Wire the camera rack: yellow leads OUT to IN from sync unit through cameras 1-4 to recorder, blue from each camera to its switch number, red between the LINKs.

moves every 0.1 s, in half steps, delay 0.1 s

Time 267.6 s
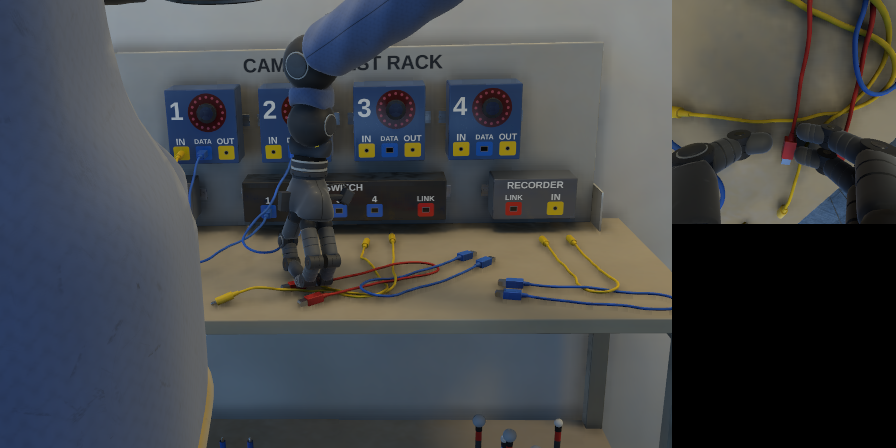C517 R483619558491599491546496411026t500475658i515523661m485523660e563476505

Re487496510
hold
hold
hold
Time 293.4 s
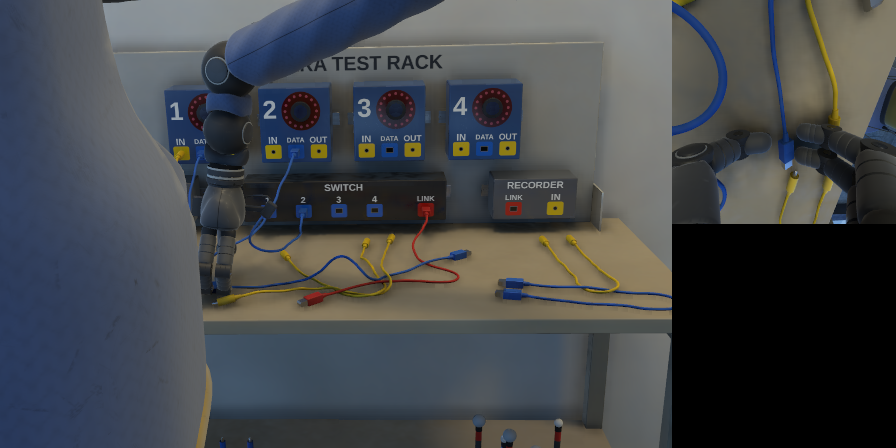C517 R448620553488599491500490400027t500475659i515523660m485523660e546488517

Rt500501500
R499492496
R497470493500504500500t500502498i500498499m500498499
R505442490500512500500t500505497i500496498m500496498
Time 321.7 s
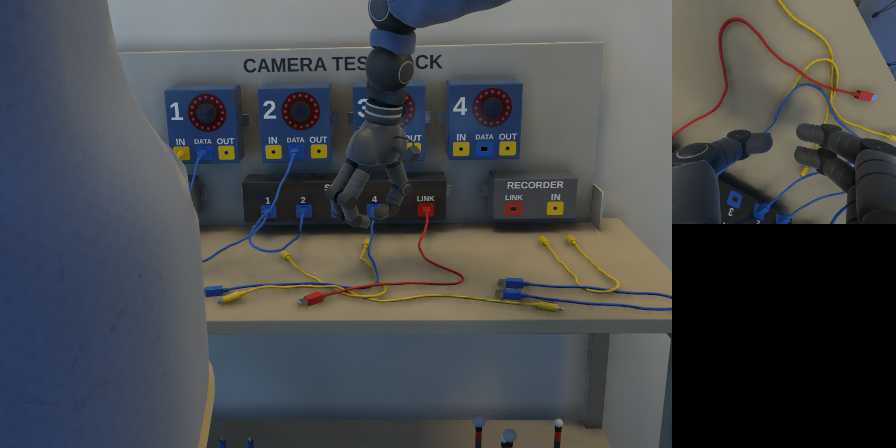C517 R510598569485599507429494430026t500475659i515523660m485523660e588480481

R461498427499408498500
R453500430500410500500e490490513
R443504432500410500500e478486526
R438510434502410499500
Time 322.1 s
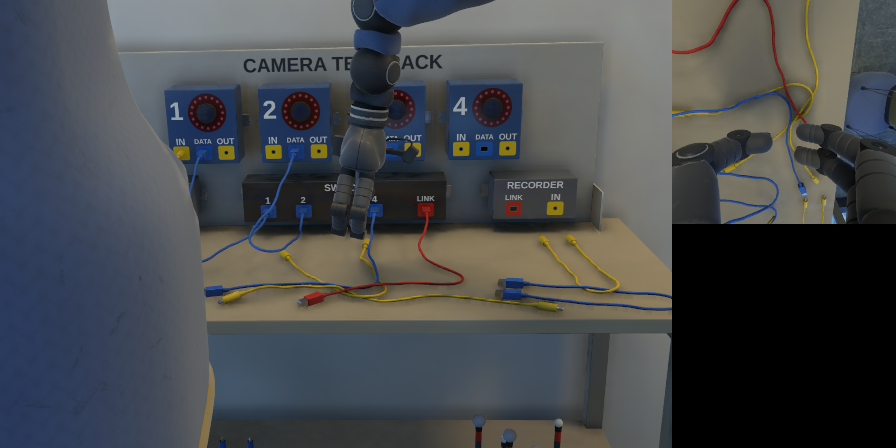C517 R503598554485599497488495401026t500475659i515523660m485523660e587478482

R435524437502418499500
R441544443500432500500
R463548467498458501500
R487546488e485520517
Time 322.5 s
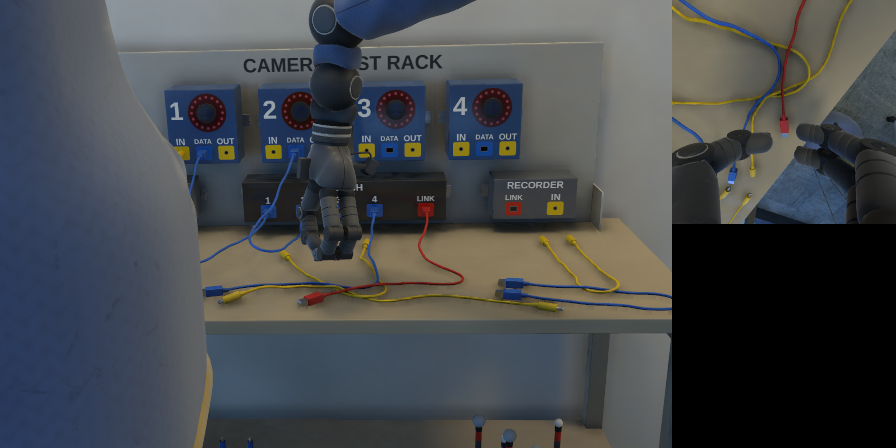C517 R490604540489599491547497412026t500475659i515523660m485523660e581478489

R499526496e498510505
hold
hold
R499500496
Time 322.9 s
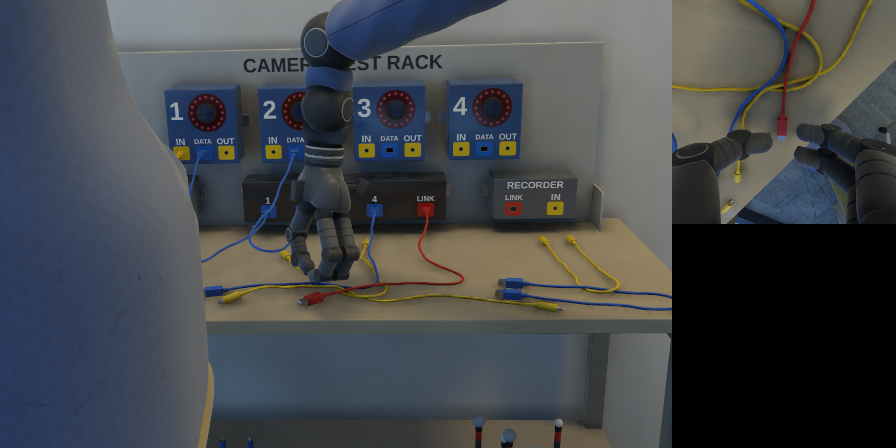C517 R489610539489599489553496415026t500475659i515523660m485523660e579480491

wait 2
R499498498
R499498498
hold
R497498499
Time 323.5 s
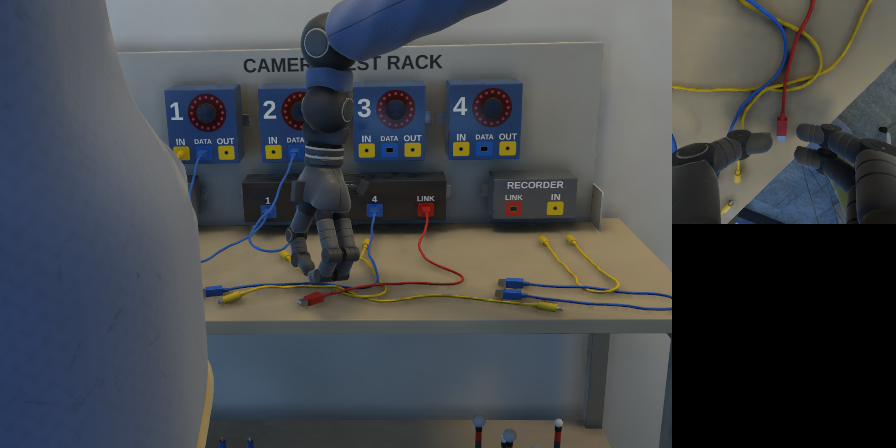C517 R489610539489599489552496415026t500475659i515523660m485523660e579480491

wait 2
R499500498
R500504500
R502506499
R501506502
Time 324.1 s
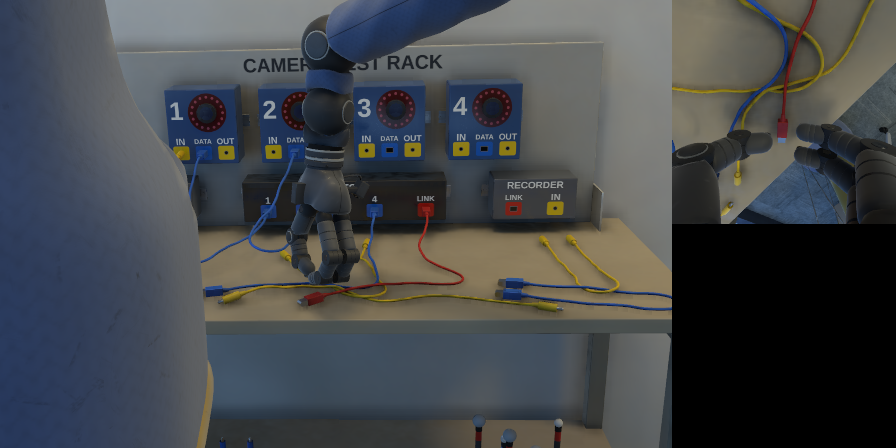C517 R489611539489599489552496415026t500475659i515523660m485523660e579481492

R501506502
R501508502
R502508499
R500506500
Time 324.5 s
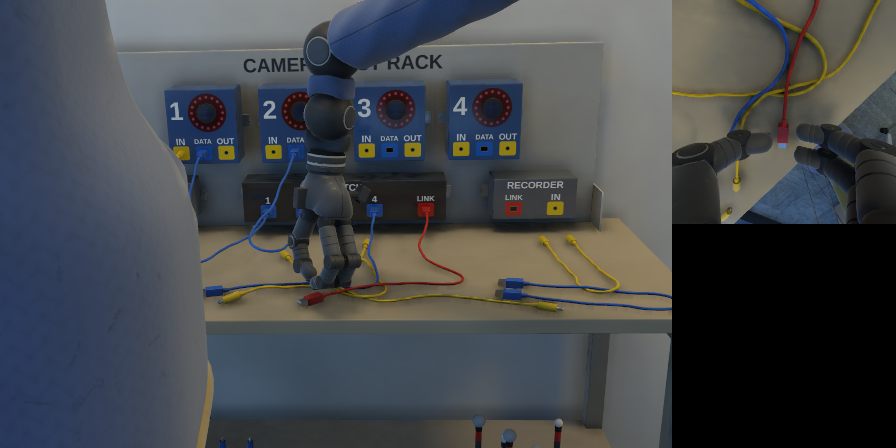C517 R489614540489599489552496415026t500475659i515523660m485523660e578482492

R501506502
R501506502
R500508500
R500508500
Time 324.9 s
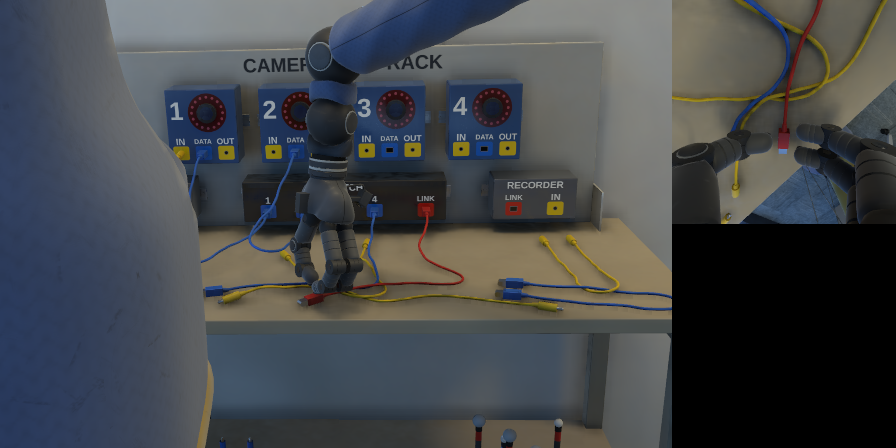C517 R490616541489599489552496415026t500475659i515523660m485523660e578483492

R500508500
R499506498
R499506498
R497506499
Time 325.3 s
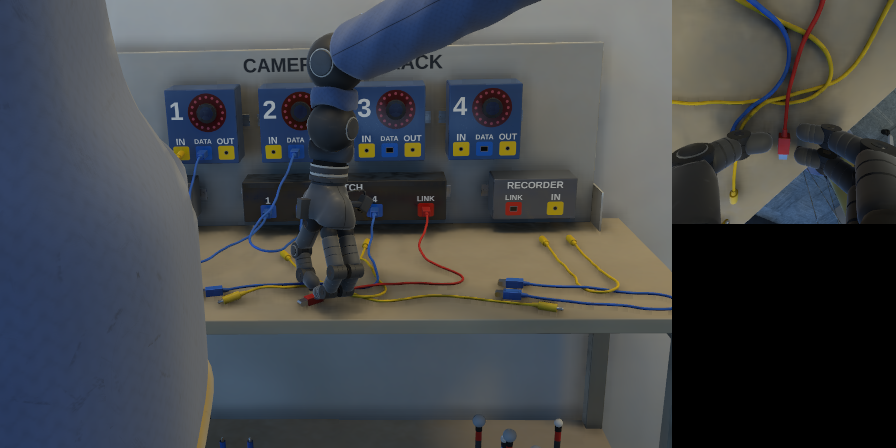C517 R490618541489599489552496415026t500475659i515523660m485523660e578484492

R497506499
R499506498
R499506498
R499508498
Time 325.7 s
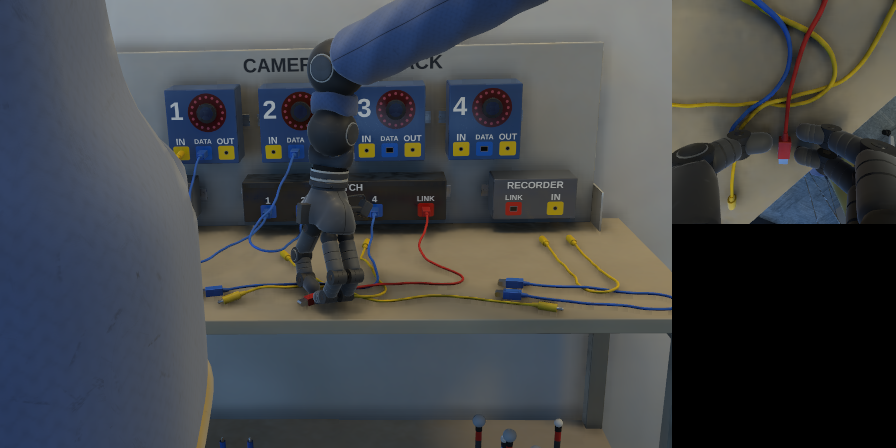C517 R490620541489599489552496415026t500475659i515523660m485523660e578485493

R499508498
R497496499
hold
Ri500501501
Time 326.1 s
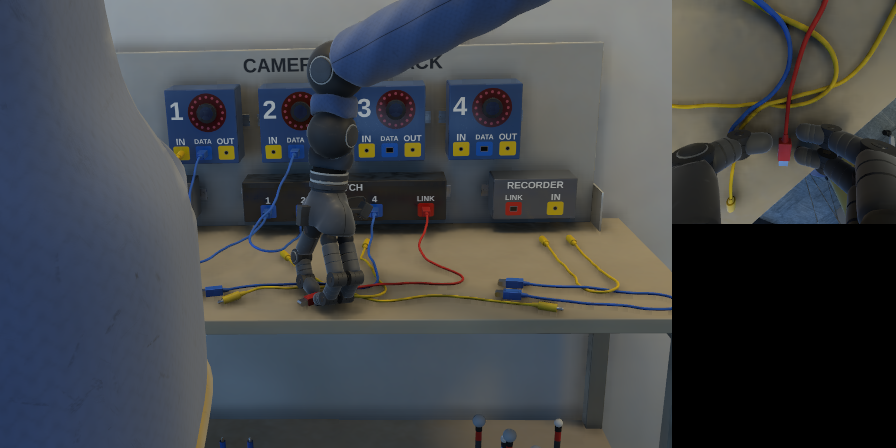C517 R490620541489599489552496415026t500475658i515523660m485523660e577486493

hold
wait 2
Rt500505500i500496501m500495500
hold
Ri500495500m500495500
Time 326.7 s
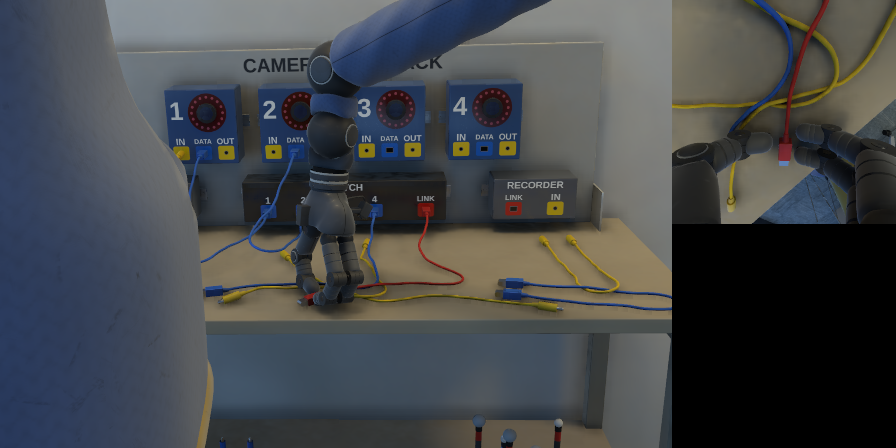C517 R490621541489599489552496415024t500476659i515523660m485522660e577486493

Rt500503500i500495500m500495500
Rt500503500i500495500m500495500
Rt500503500i500495500m500495500
R499498496t500498500i500495501m500501500
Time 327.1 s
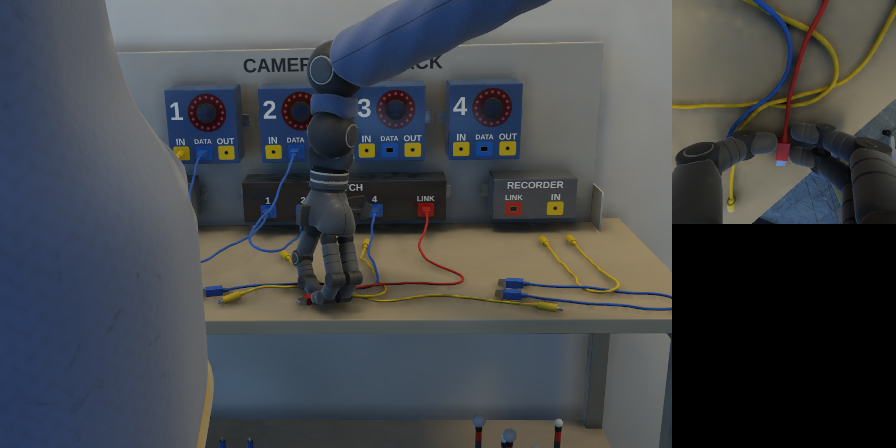C517 R490621541489599489552496415013t500481659i515516660m485516660e577486493

R499500496i500495501m500501500
R499502496i500495500
R497504499i500495501
Ri500496501
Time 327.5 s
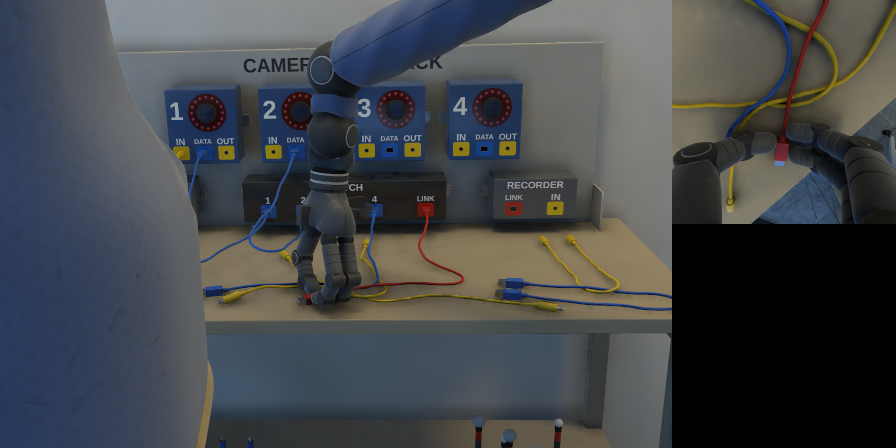C517 R490621541489599489552496415012t500479659i515511659m485516660e578486493

Ri500496501
Rt500505498i500498499m500496498
Rt500513494i500493496m500490495
Rt500519490i500488493m500485492
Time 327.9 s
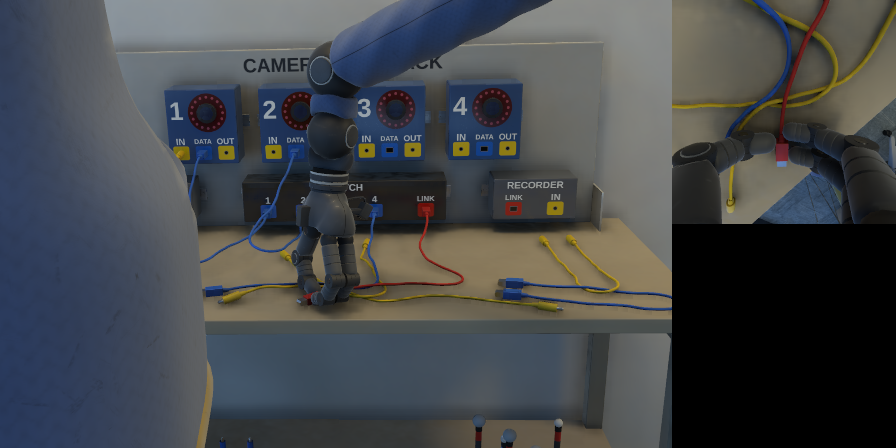C517 R490621541490599489552496415010t500479658i515508659m485516660e577486493

R497502499t500519489i500487493m500485492
Rm500485492
R499504496i500486493
hold
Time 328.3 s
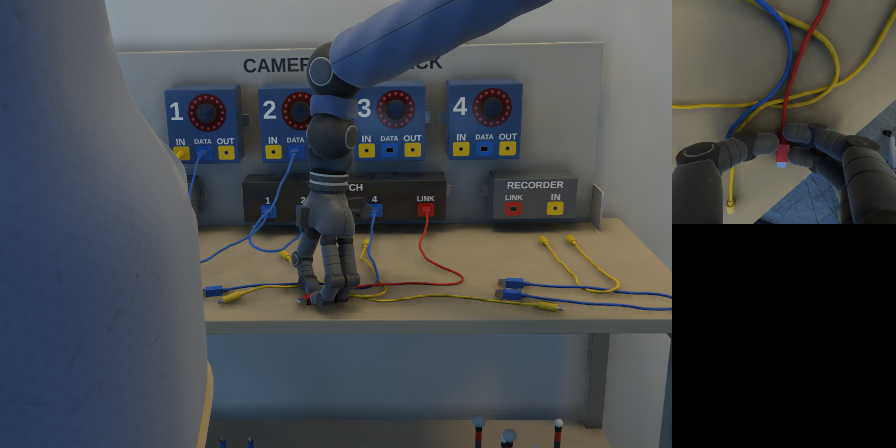C517 R490621541490599489552496415006t500483658i515508658m485515659e577486493

hold
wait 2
R504476500
R514450503501504502500
R530416510501520502500
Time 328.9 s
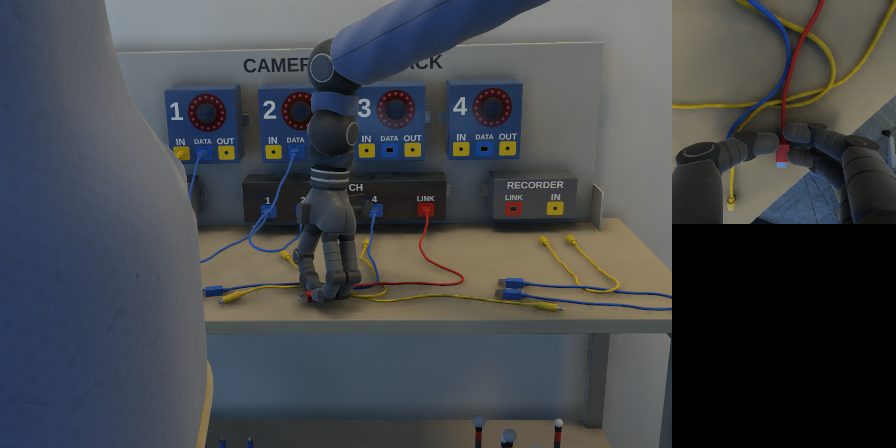C517 R491618541489599489552496415006t500483658i515508659m485515659e578485492

R546400514498540501500t500516491i500488494m500487494
R567404523498556501500t500514492i500489494m500488494
R588424532496566501500t500516491i500487494m500486494e550476435
R604446541496572501500t500518489i500486492m500485492e546486437
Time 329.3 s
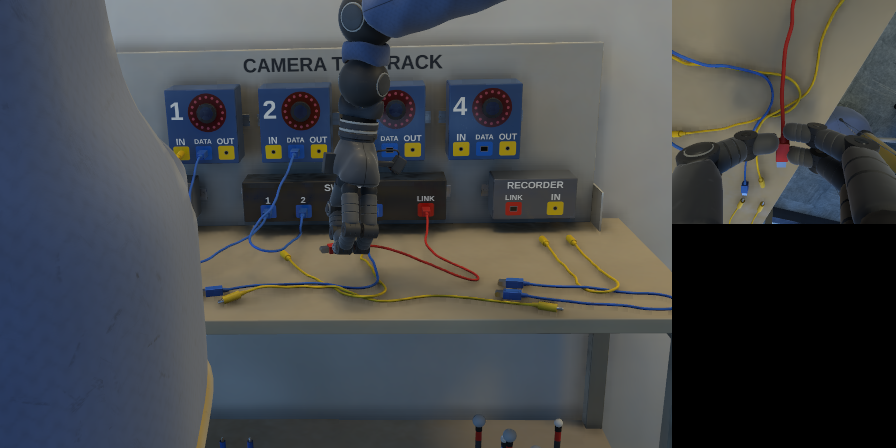C517 R503600545486599493523497403006t500483658i515508659m485515660e588479482

R609462543496576501500t500519489i500485492m500484492e539496442
R610476550498582501500m500484491
R608490552498584501500
R608498557498584501500t500519488
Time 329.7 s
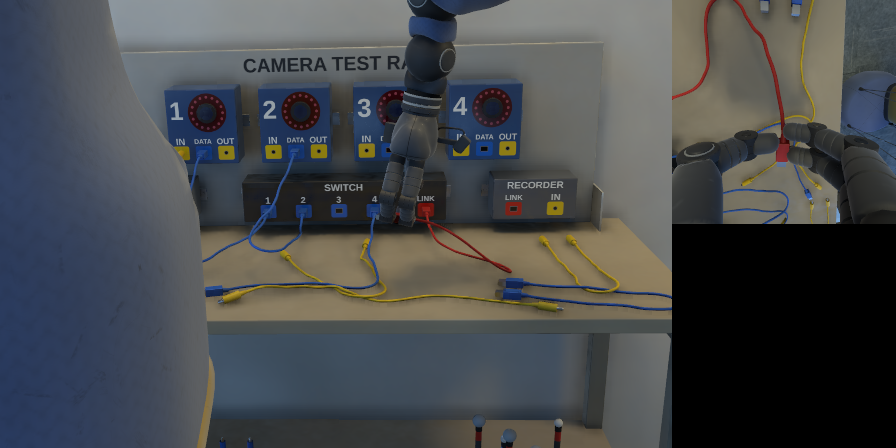C517 R526593556482598500465494406006t500483658i515508659m485514660e597477469

R605502560500584500500
R603510561500584500500
R600512564503582501500e503512492
R600516564503578501500e497510503
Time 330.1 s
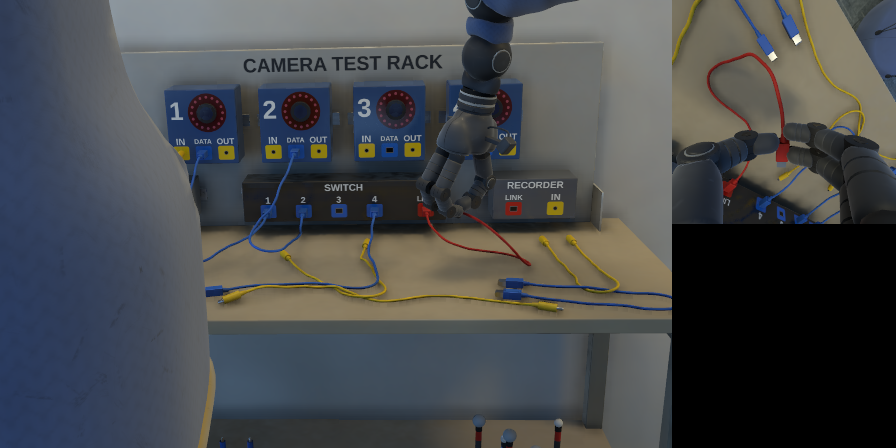C517 R549595570483598509417491444006t500483658i515508659m485514660e600480463

R601514566503574501500
R601516566502566499500
R596522564504556499500
R577540565504538499500
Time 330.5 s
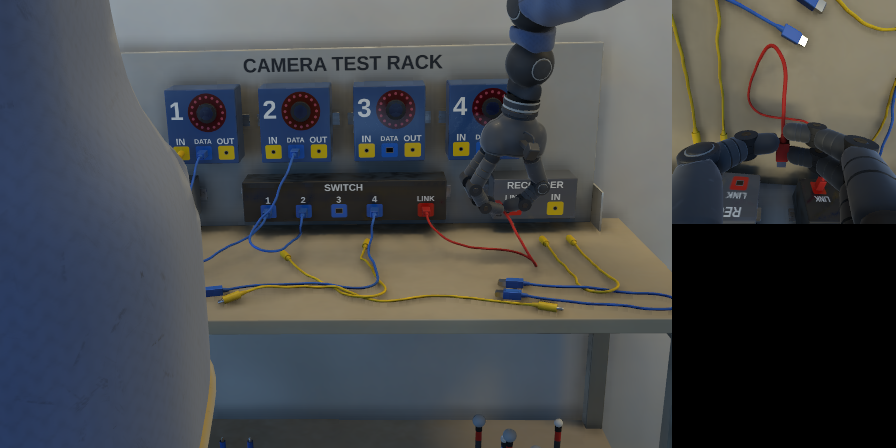C517 R572599584488598516401489493006t500483658i515508659m485514660e599483465

R553556565503520497500
R525550565e450528575
R507532562e448518570
R499510552
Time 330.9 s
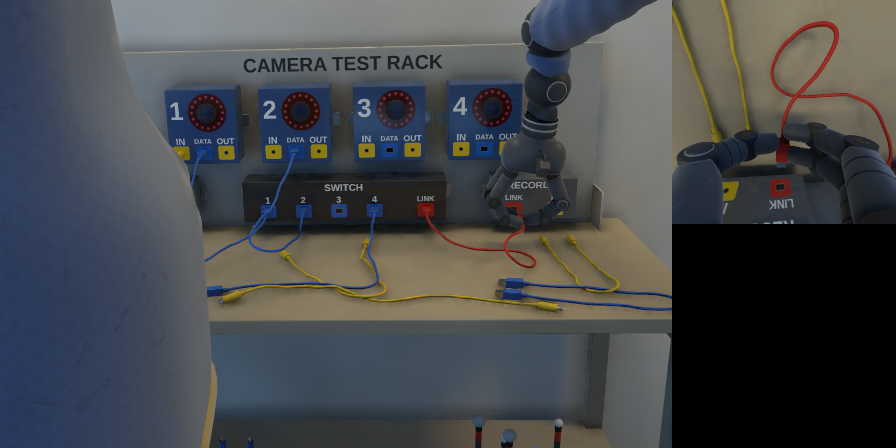C517 R582610598491598518401490507006t500483658i515508659m485514660e592488476

R498500533
R498496516502500499500t500518489i500486492m500485492
Rt500514492i500488494m500487494
Ri500489494m500488494
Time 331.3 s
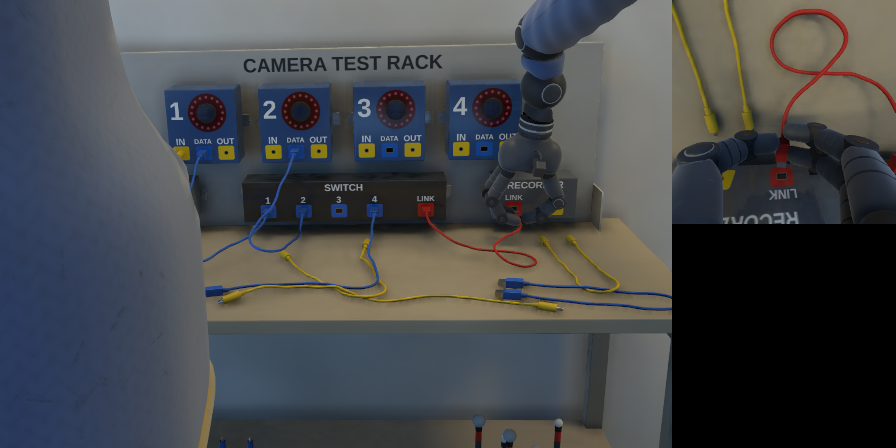C517 R583611604491598519401490507006t500483658i515508659m485514660e586489483

hold
hold
hold
hold
